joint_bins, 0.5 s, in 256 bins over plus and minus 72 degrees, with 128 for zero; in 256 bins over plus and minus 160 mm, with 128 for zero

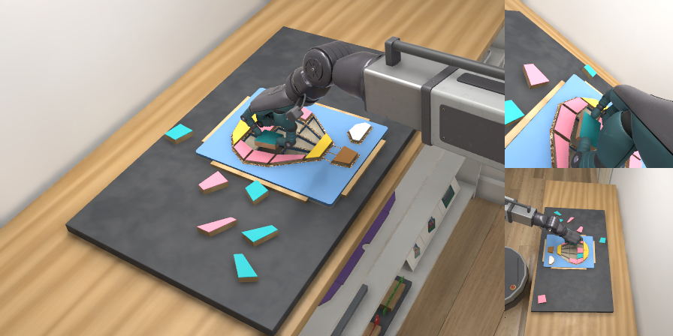R joints 23 82 90 14 -45 -19, 688 -221 55, 4 3 -100, 98 -18 3, 13, tips 17 24 105, 17 73 105, 7 32 71, -8 28 65, -17 31 57. Torso joints 680. Base. Camera 290 603 830, 35 -65 -68, -91 -40 -8

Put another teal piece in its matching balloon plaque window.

128 127 127 128 129 128 0 128 128 128 128 128 128 128 128 128 128 128 128 128 128 128 128 128 128 128
